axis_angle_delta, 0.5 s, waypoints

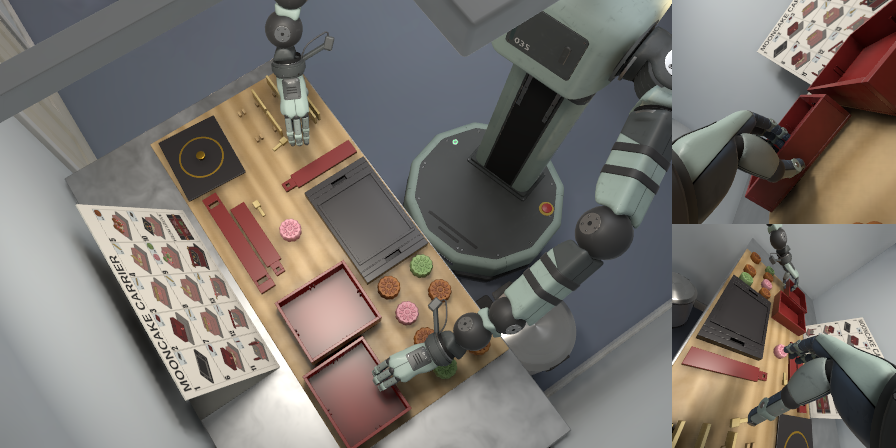R 474 -307 175, 1 0 -100, 68 73 1, 81, tips 13 -10 103, 18 89 104, 3 90 105, -11 90 102. L 742 147 52, 46 -18 -87, -80 35 -49, 25, tips 13 -20 105, 18 -58 105, 4 -58 105, -10 -59 102. Base. Camera 886 192 1351, -23 -24 -94, -66 75 -3

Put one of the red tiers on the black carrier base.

right position: 0.0 0.0 0.0
left position: 0.0 0.1 -0.3; gripper: 2.6; thumb: 0.0 0.0 0.0; index: 0.0 0.0 0.0; middle: 0.0 0.0 0.0; ring: 0.0 0.0 0.0
base: 0.0 0.0 0.0
